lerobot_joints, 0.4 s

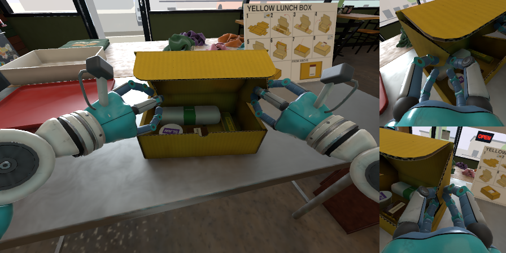R joints -11 14 -20 116 -143 11 -83, 443 -152 132, 90 44 2, 38 -74 -56, 3, tips 0 -9 123, 10 0 122, 0 7 122, -11 0 124. L joints -15 -4 -20 121 -153 34 -92, 422 77 123, 84 -51 -18, -36 -77 52, 25, tips 0 18 123, 19 0 123, 0 -20 123, -20 0 123. Torso joints 490. Base. Head 0 42. Camera 159 0 290, 74 0 -67, 0 -100 0
{"right_j1.pos": -11.1, "right_j2.pos": 13.8, "right_j3.pos": -20.3, "right_j4.pos": 116.5, "right_j5.pos": -143.1, "right_j6.pos": 10.7, "right_j7.pos": -83.2, "right_grip.pos": 2, "right_thumb_x.pos": 0.0, "right_thumb_y.pos": -9.0, "right_thumb_z.pos": 122.6, "right_index_x.pos": 10.4, "right_index_y.pos": 0.0, "right_index_z.pos": 122.0, "right_middle_x.pos": 0.0, "right_middle_y.pos": 6.9, "right_middle_z.pos": 122.3, "right_ring_x.pos": -10.7, "right_ring_y.pos": 0.0, "right_ring_z.pos": 124.4, "left_j1.pos": -14.9, "left_j2.pos": -4.1, "left_j3.pos": -20.5, "left_j4.pos": 120.7, "left_j5.pos": -152.8, "left_j6.pos": 33.7, "left_j7.pos": -92.5, "left_grip.pos": 20, "left_thumb_x.pos": 0.0, "left_thumb_y.pos": 18.4, "left_thumb_z.pos": 122.7, "left_index_x.pos": 18.5, "left_index_y.pos": 0.0, "left_index_z.pos": 122.7, "left_middle_x.pos": 0.0, "left_middle_y.pos": -19.6, "left_middle_z.pos": 123.0, "left_ring_x.pos": -19.8, "left_ring_y.pos": 0.0, "left_ring_z.pos": 123.4, "t1.pos": 489.8, "forward.pos": 0.0, "left.pos": 0.0, "turn_left.pos": 0.0, "pan.pos": 0.1, "tilt.pos": 42.0}

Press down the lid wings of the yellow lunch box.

{"right_j1.pos": -10.9, "right_j2.pos": 14.5, "right_j3.pos": -20.5, "right_j4.pos": 116.2, "right_j5.pos": -142.9, "right_j6.pos": 12.0, "right_j7.pos": -83.0, "right_grip.pos": 0, "right_thumb_x.pos": 0.0, "right_thumb_y.pos": 6.1, "right_thumb_z.pos": 112.7, "right_index_x.pos": -11.3, "right_index_y.pos": 0.0, "right_index_z.pos": 109.1, "right_middle_x.pos": 0.0, "right_middle_y.pos": -13.5, "right_middle_z.pos": 108.3, "right_ring_x.pos": 13.9, "right_ring_y.pos": 0.0, "right_ring_z.pos": 107.3, "left_j1.pos": -15.4, "left_j2.pos": -3.5, "left_j3.pos": -20.4, "left_j4.pos": 121.6, "left_j5.pos": -152.4, "left_j6.pos": 34.0, "left_j7.pos": -92.3, "left_grip.pos": 22, "left_thumb_x.pos": 0.0, "left_thumb_y.pos": 20.9, "left_thumb_z.pos": 123.5, "left_index_x.pos": 24.7, "left_index_y.pos": 0.0, "left_index_z.pos": 124.3, "left_middle_x.pos": 0.0, "left_middle_y.pos": -19.4, "left_middle_z.pos": 122.9, "left_ring_x.pos": -19.6, "left_ring_y.pos": 0.0, "left_ring_z.pos": 123.4, "t1.pos": 489.6, "forward.pos": -0.1, "left.pos": 0.0, "turn_left.pos": 0.0, "pan.pos": 0.1, "tilt.pos": 42.0}
